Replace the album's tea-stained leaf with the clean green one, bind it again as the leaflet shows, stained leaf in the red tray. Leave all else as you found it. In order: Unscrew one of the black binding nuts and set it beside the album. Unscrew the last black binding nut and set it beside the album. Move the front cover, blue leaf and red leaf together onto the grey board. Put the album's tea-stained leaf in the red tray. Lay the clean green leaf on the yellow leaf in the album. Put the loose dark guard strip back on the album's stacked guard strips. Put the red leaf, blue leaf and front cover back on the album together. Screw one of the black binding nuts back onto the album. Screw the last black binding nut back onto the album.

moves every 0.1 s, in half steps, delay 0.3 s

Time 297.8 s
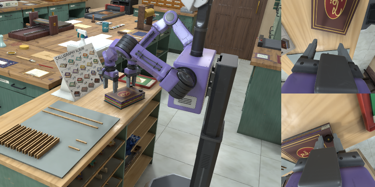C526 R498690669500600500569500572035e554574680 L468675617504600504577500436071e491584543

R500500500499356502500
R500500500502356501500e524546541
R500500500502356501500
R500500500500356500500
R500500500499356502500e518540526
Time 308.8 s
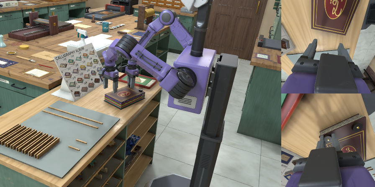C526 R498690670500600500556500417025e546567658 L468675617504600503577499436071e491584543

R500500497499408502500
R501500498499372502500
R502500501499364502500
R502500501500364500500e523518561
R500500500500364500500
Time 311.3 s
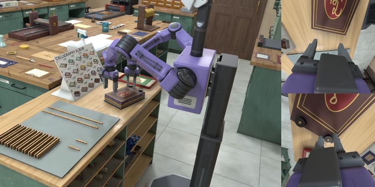C526 R498690670500600500402500478035e566596700 L468675617504600504577500436071e491584543

R500500500500608500500
R501500498500630500500e490474487
R500500497500632500500
R500500497500634500500
R500500497500632500490e485468481
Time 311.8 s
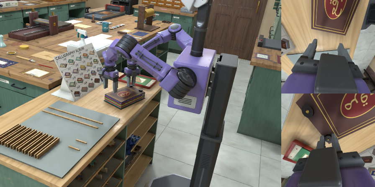C526 R498690670500600500408500461025e566597701 L468675617504600504577499436071e491584543

R500500497500634500500
R500500497498632499500
R500500497498634499500e482462471
R500500497498632499500
R500500497498634499500e480464467
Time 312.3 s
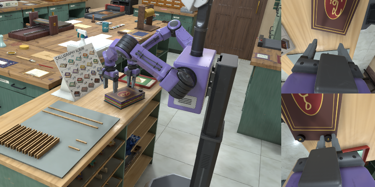C526 R498690670500600500424500565025e563588696 L468675617504600504577499436071e491584543

R500500497498632499500
R500502497498634499500e478464460
R500502497498632499500
R500502497498634499500e474466452
R500502497498632499500
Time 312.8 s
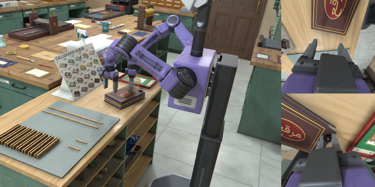C526 R498690670500600500505500600025e559581690 L468675617504600504577499436071e491584543

R500502497500634497500e473468446
R500502497500634497500
R500502497501628498500
R500502497501602498500
R500502497501574498500e484490468
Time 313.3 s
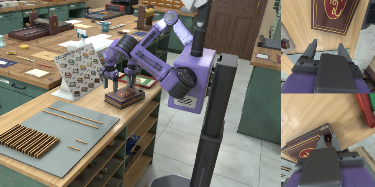C526 R498690670500600500592500540025e553572677 L468675617504600503577499436071e491584543

R500500500500494500500
hold
hold
hold
hold
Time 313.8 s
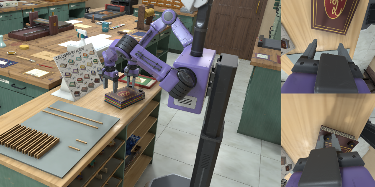C526 R498690669500600500600500490024e551570671 L467675616504600504577500436071e491584543

R499500502500536500500
R499500502500572500500
R499500502500602500500
R500500500500608500500
R500500500500610500500
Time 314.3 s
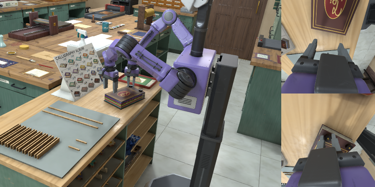C526 R498690669500600500600500494024e551570671 L468675617504600504577500436071e491584543

R500500500500606500500e483492454
R501500498500576500500
R501500498500538500515
hold
hold
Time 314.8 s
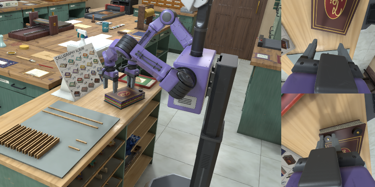C526 R498690669500600500566500425025e547567661 L468675617504600504577499436071e491584543

hold
R500496500 L503498500
R502472501500490500500 L514486495
R507442498500480500510 L527470488
R523404490502464501500e573444501 L543452480
R546380480500450500522e601430500 L555440474
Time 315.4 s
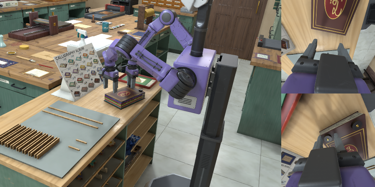C526 R498690669500600500552500415040e546567659 L468675617504600504577499436071e491584543

R566374470500444500500e624428500 L561436474
R577384469501444498506e628438498 L560438475
R568414471501456498500 L547450481
R549442480501468498500 L534462486
R526472490 L517480491
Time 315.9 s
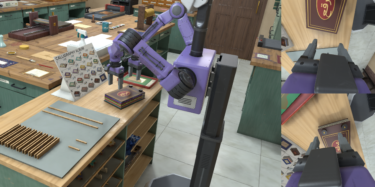C526 R506667666499600500576501435070e568552658 L478664612503600504577500436071e497573536

L506492495
R501498498500498497500
hold
hold
hold
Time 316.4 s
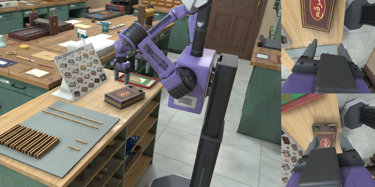C526 R514657663499600501586501450070e579549658 L484657610503600504577500436071e499569533

hold
hold
hold
hold
hold
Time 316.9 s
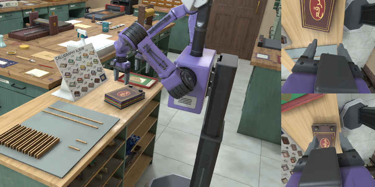C526 R514657663500600501587500450070e579549658 L484657610504600504577500436071e499569533

hold
hold
hold
hold
hold
